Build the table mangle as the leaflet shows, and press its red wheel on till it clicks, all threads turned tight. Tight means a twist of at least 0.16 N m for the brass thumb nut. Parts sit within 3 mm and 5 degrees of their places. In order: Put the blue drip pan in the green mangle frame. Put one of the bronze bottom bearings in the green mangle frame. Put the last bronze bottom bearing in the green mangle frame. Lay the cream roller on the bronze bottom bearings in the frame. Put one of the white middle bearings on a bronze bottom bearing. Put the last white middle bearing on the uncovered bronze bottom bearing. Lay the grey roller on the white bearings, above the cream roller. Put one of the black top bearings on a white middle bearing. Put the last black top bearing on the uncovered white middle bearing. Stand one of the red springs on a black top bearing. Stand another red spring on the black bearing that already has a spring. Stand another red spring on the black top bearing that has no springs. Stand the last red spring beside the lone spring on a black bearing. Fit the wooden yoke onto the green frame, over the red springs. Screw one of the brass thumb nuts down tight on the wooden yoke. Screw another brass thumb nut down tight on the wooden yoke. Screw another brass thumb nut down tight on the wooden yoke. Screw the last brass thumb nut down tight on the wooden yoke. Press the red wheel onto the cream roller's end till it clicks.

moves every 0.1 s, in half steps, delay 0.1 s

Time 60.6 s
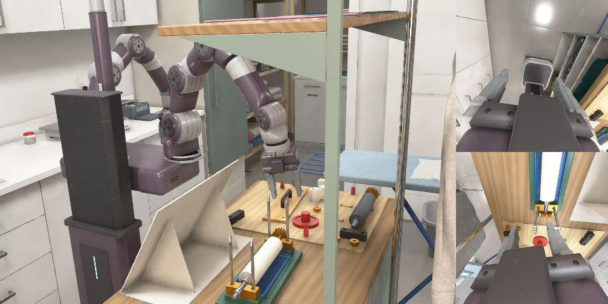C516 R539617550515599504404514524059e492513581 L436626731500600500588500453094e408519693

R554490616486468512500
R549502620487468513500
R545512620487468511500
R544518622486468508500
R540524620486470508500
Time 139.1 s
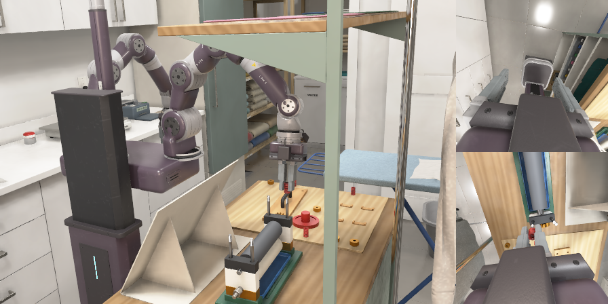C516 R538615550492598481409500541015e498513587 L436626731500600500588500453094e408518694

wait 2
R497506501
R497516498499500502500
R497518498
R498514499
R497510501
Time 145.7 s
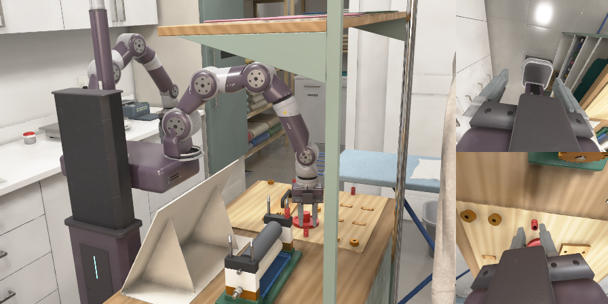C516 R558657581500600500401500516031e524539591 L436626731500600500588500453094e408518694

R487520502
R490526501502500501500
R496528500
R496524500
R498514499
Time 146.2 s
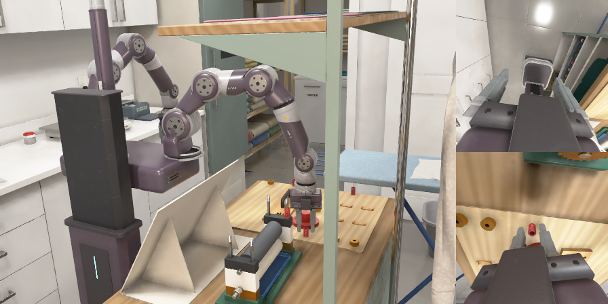C516 R556663581500600501401500516031e525543590 L436626731501600500588500453094e408518694

R498506499
hold
R497498501
R497498501498500499469
hold
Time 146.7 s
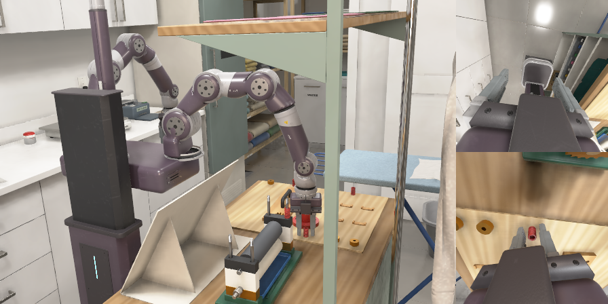C516 R556665581500600501401500516031e526545590 L436626731501600500588500453094e408518694

hold
hold
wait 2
R498478499
R497454498
R490432494501504498500
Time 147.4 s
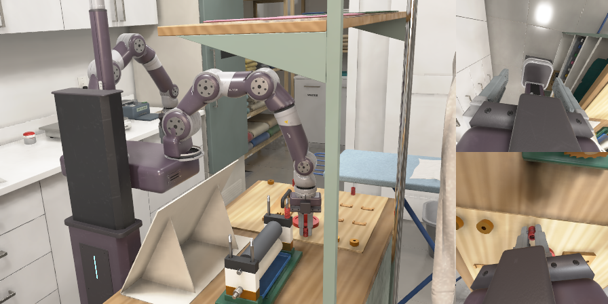C516 R556664581500600500401500516015e525544590 L437626731500600500588500453094e408518694

R480416486501508498500
R470398475499512497500
R463388468498516499500
R456384464500520500500
R453386462500522500500
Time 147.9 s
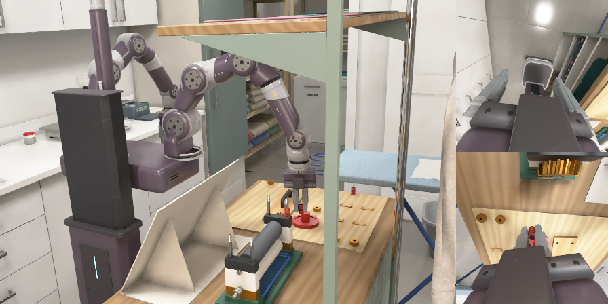C516 R551640576503600499403503524015e512525590 L436626731500600500588500453094e408518694

R448390459500524500500
R445392455500526500500
R440406452500526500500
R435426449500526500500
R438458451501526503500
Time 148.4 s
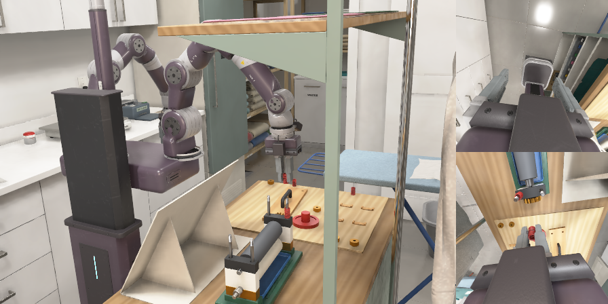C516 R538612565505600498411505545015e490508592 L436626731500600500588500453094e408518694

R446488458503522507500
R462516470503516507500
R476532481503510507500
R489534491
R497526498
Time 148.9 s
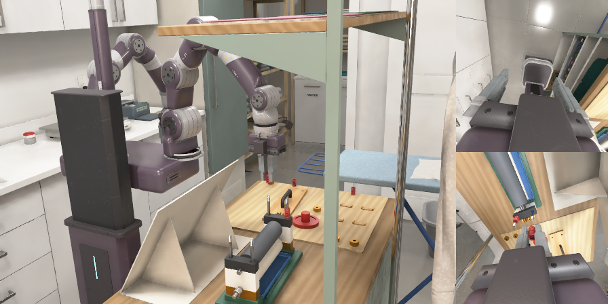C516 R526610556501600500420500560015e485506589 L436626731501600500588500453094e408518694

R496514502
hold
hold
R498498499
hold
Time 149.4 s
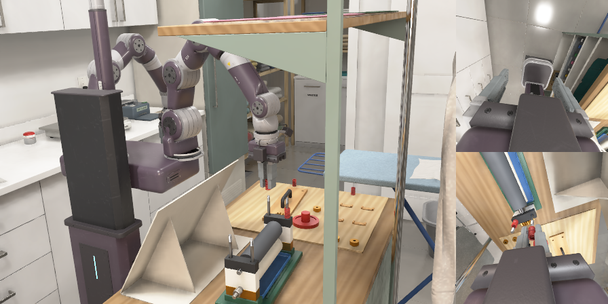C516 R525614556500600500420500560015e487508587 L436626731501600500588500453094e408518694

hold
hold
hold
hold
R497508501
R496518502499500502500
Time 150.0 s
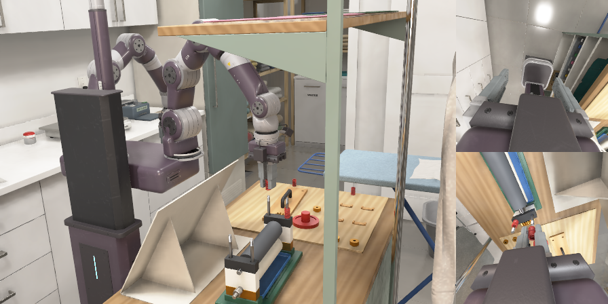C516 R526614556500600500420500560015e487508587 L436626731501600500588500453094e408518694

R498520503
R498518503
R497514501
R498508499500502500500
R498504499
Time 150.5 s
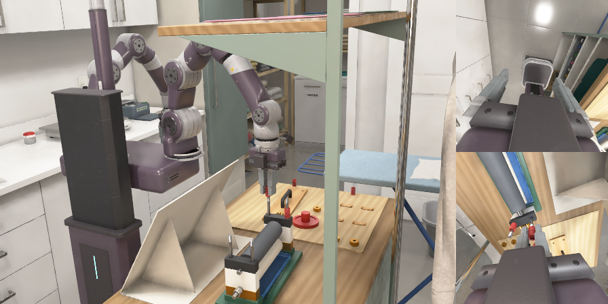C516 R525620556499600500420499560015e490510586 L436626731501600500588500453094e408518694

R497502501500500500500
hold
hold
hold
R497504501
R497512501
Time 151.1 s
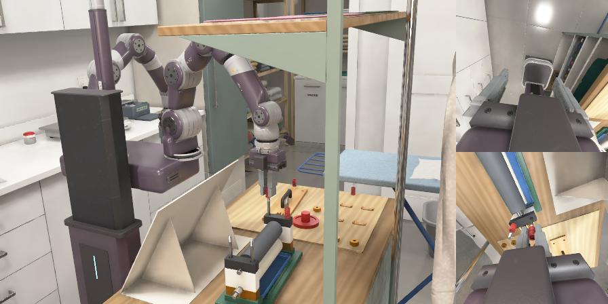C516 R525620556499600500420499560015e490510585 L436626731501600500588500453094e408518694

R498512499
R498510499
R497508498
R495506497
R499502502
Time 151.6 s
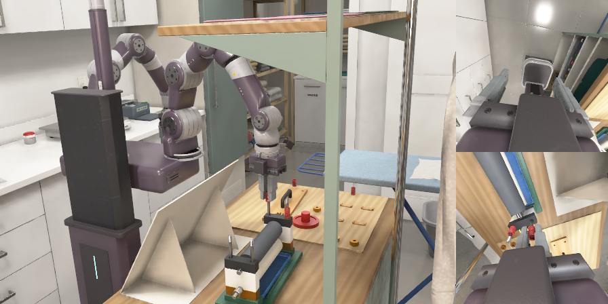C516 R525623556499600500420499560015e492512584 L436626731501600500588500453094e408518694

R501502505
R502502501
R501498498
R496496500
R492498502
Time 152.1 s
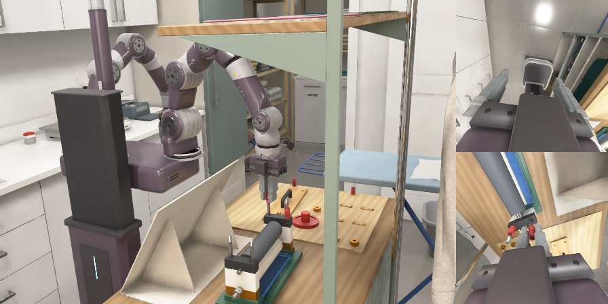C516 R526624556499600500420499560015e492512584 L436626731501600500588500453094e408518694

R495502501
R498504499
R498504499
hold
hold
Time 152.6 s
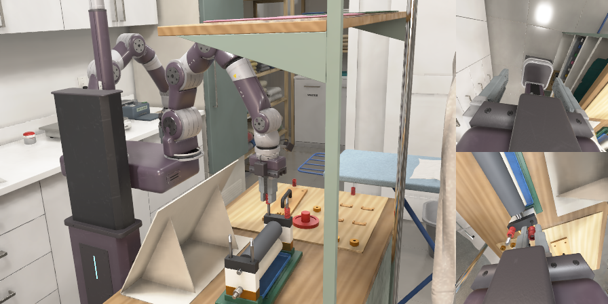C516 R525625556499600500420499560015e492513583 L436626731501600500588500453094e408518694

hold
R497514501
R497530501
R498534499
R498528499
R497520501
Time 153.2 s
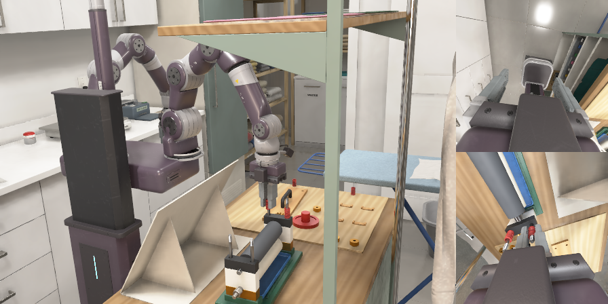C516 R525630556499600500420499560015e495515581 L436626731501600500588500453094e408518694

R497512501
R497506501
R497502501500500500515
hold
hold
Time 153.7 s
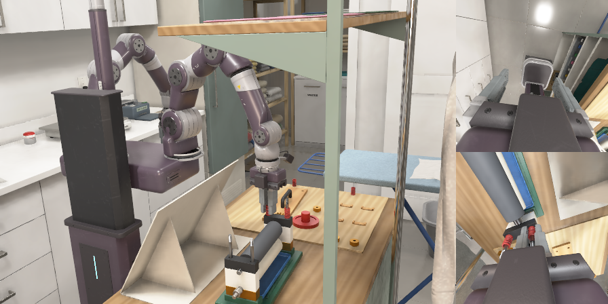C516 R525634556499600500420499560020e497518580 L436626731501600500588500453094e408518694

hold
R497494501
R497478501
R499462502
R503454511498492499500
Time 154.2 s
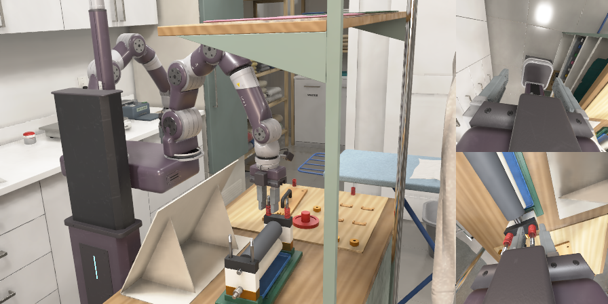C516 R525631556499600500420499560030e496516581 L436626731500600500588500453094e408518694

R508454526497482498500
R517464552496468500500
R527476579493456503500
R534490602495448504500
R536500615496444502500
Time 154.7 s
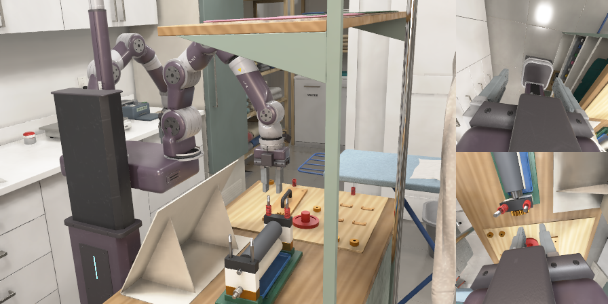C516 R530622570499600495407501536030e492510591 L436626731501600500588500453094e408518694

R535506621495444501500
R533510625496444500500
R532514626498446496500
R531518623499450495500
R529520622499450497500
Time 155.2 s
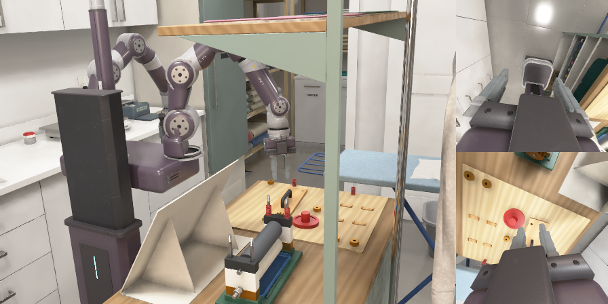C516 R540625602503599489401502486030e497511607 L436626731500600500588500453094e408518694

R528520624501450498500
R527520626501450498500
R525522625499448497500
R525524625498448499500
R525526625498448499500
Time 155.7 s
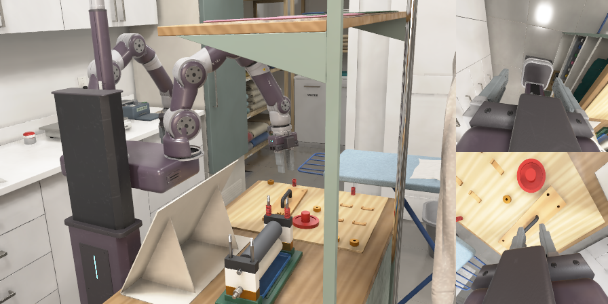C516 R548631635509599489418501443030e503517624 L436626731500600500588500453094e408518694

R525526625498448499500
R525528622497448501500
R525530622497452498500
R526532623498456496500
R525536618501462494500
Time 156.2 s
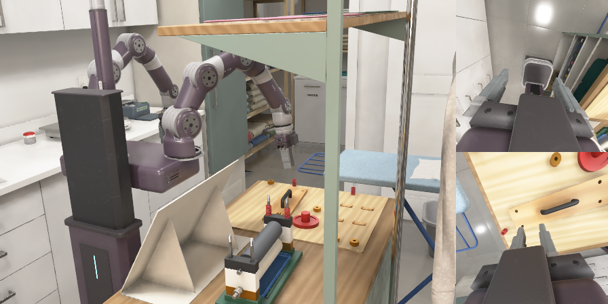C516 R555638668514598490452497412030e509529643 L436626731500600500588500453094e408518694

R524540612504466493500
R521542590504476493500
R516542563503484495500
R507540535
R502536515501496498500
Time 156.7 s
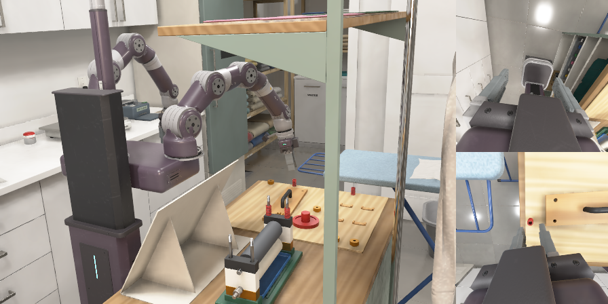C516 R561649692520598494474499404030e512546658 L436626731501600500588500453094e408518693

R500530504
R500522500
R499514497
R498508499
R498504499
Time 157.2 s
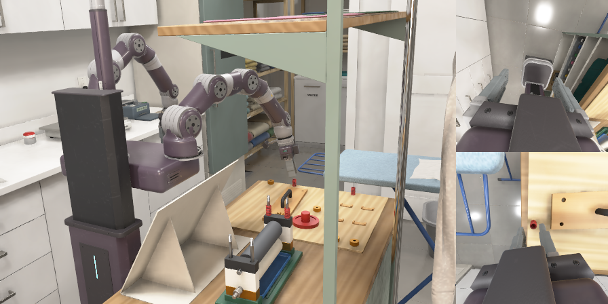C516 R562656693520598494475500403030e513552660 L436626731501600500588500453094e408518693

hold
hold
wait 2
R503510495
R508520491503498499500
R505528491
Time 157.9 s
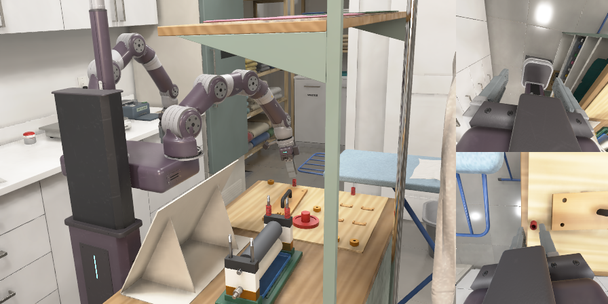C516 R562658693520598494475500403030e514554660 L436626731501600500588500453094e408518693

R500530496
R498524499
R498514499
R498508499
hold
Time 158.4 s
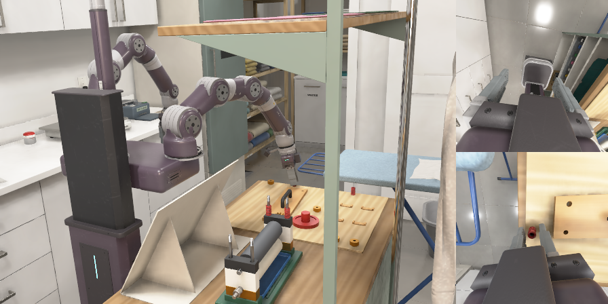C516 R563665692520598496476501403030e515559660 L436626731501600500588500453094e408518693

hold
R498498499500500500469
hold
hold
hold
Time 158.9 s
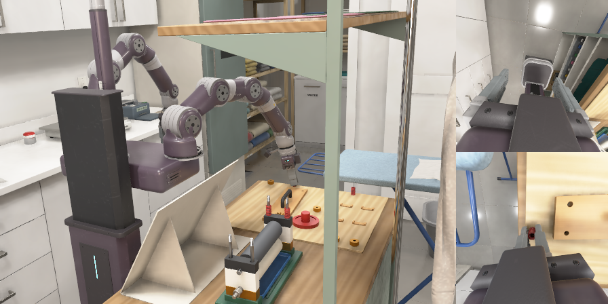C516 R563665692520598496476501403015e515559660 L436626731501600500588500453094e408518693

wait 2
R497478498
R497456493500502500500
R493442477499504502500
R487440452496506502500
R477440421494510506500
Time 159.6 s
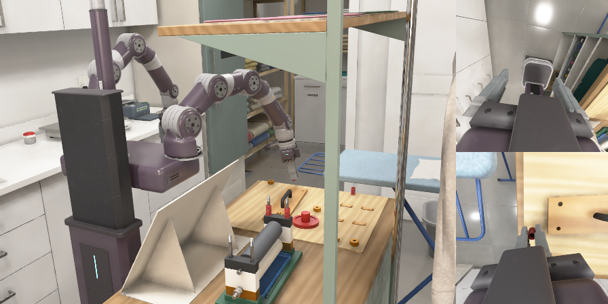C516 R562656688520598495474501404015e514552658 L436627731500600500588500453094e408518693

R474442396495516509500
R470448382497520510500
R468452378498522508500
R465454379499526506500
R466454377500528504500
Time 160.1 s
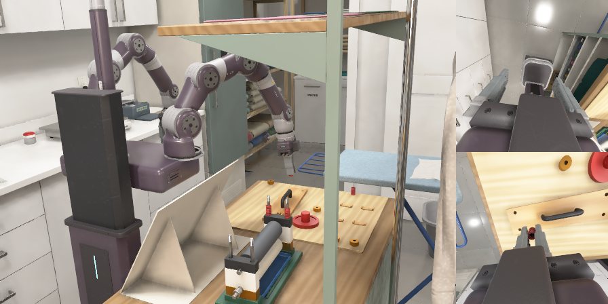C516 R555642660513599491459497409015e512533643 L436626731500600500588500453094e408518694

R467456375501530503500e482442429 Le502504501
R466458377503532502500
R467458375503534499500
R467460375502536501500
R466460377500538500500
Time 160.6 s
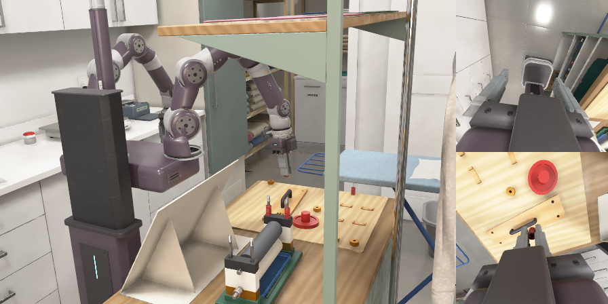C516 R547631628509599492434500425015e505517623 L436626731500600500588500453094e408518694

R467460375500538500500
R466462374497538501500
R466464374497540501500
R465464372497542501500
R464464373496542502500
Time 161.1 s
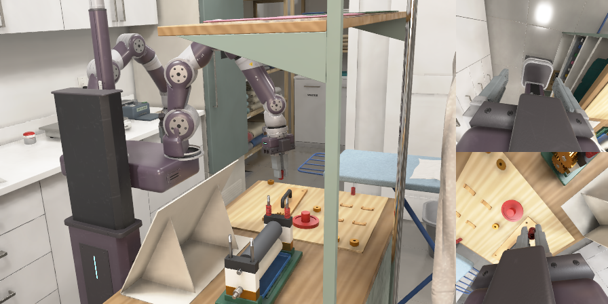C516 R538621595506599491412501453015e494509606 L436626731501600500588500453094e408518694

R464464373495542501500
R463466371495542501500
R465468372495540504500
R464470373495538504500
R463470371495536504500
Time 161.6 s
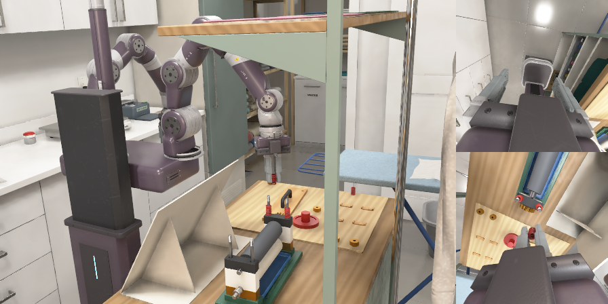C516 R530613561500599488401499489015e488506594 L436626731501600500588500453094e408518694

R462472372495534504500
R463474371495532504500
R463478371496530502500
R463482371495528501500
R463486371493528500500
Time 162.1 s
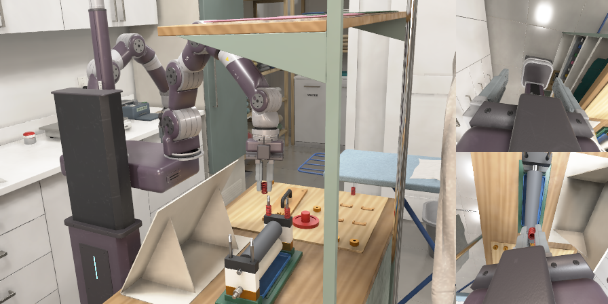C516 R520607528494599487402497519015e487509580 L436626731501600500588500453094e408518694

R463492371491526499500
R464500373490524497500
R469510388490518497500
R473520409492514498500
R481532442496510500500
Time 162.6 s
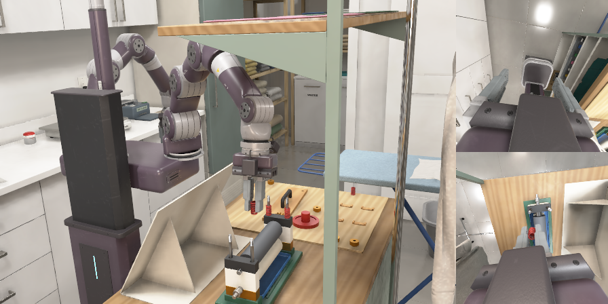C516 R512607496492598483408500539015e487518562 L436626730501600500588500453094e408518694

R489542468497506501500
R496538488
R497528498
R497514501
hold
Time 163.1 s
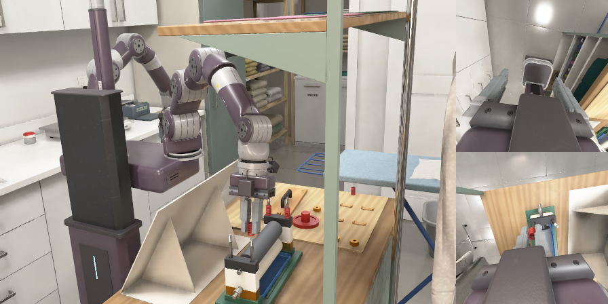C516 R510616490491598482409500542015e488525555 L436626731501600500588500453094e408518694

hold
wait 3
R500498504
hold
hold
hold
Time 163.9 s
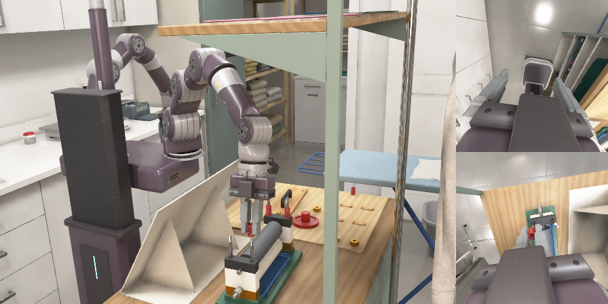C516 R510617490492598482409500542015e489526555 L436626731501600500588500453094e408518694

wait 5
R500504504
R500512507501500503500
R499514506
R498510503
R499506502
R499502502
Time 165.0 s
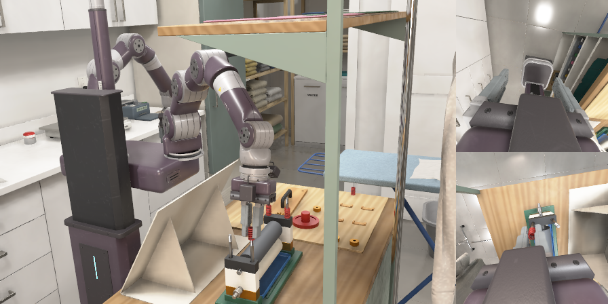C516 R511620491490598482409499542015e489527554 L436626731501600500588500453094e408518694

hold
hold
R499504502
R498512503
R496512502
R497510501
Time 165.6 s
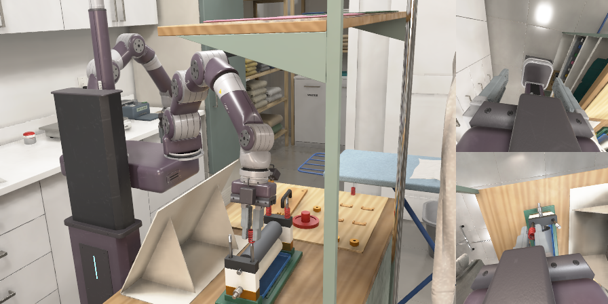C516 R511621491490598482409499542015e490528554 L436626731501600500588500453094e408518694

R497508498
R497506498
R499502502
R501502505
R502502504
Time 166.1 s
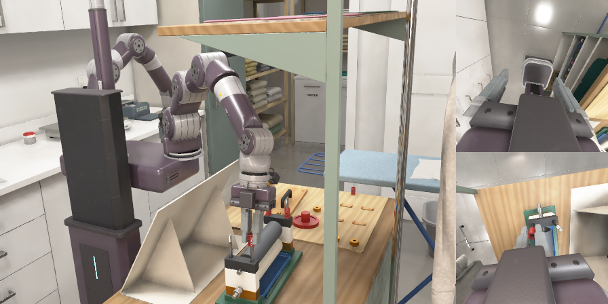C516 R510623491490598482409499542015e490529553 L436626731501600500588500453094e408518694

R501498498
R496496500
R491496504
R495502504
R499506502
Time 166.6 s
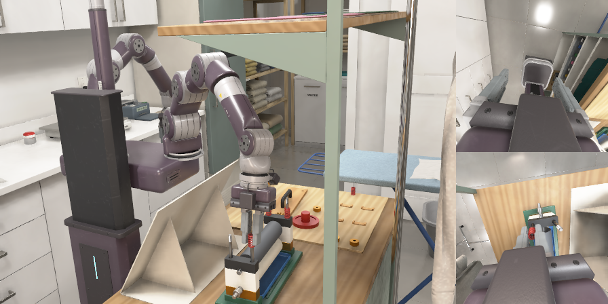C516 R510624491491598482409499542015e490529553 L436626731501600500588500453094e408518694

hold
hold
hold
R497514501
R497530501
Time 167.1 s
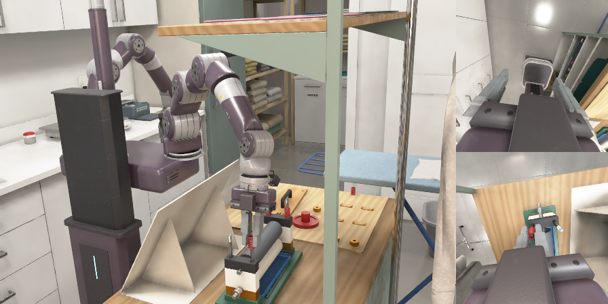C516 R510625491490598482409499542015e490529553 L436626731501600500588500453094e408518694

R497534501
R497528501
R499520502
R499512502
R497506501
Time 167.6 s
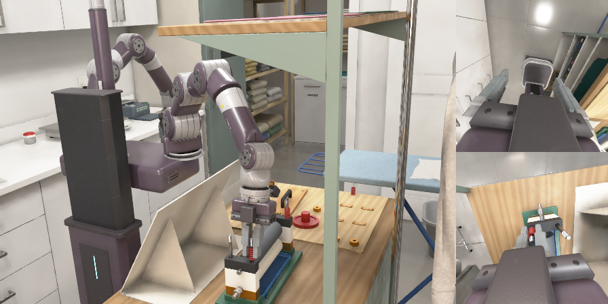C516 R510633491490598482409499542015e491534551 L436626731501600500588500453094e408518694

R497502501500500500515
hold
hold
R499498502
R499494502
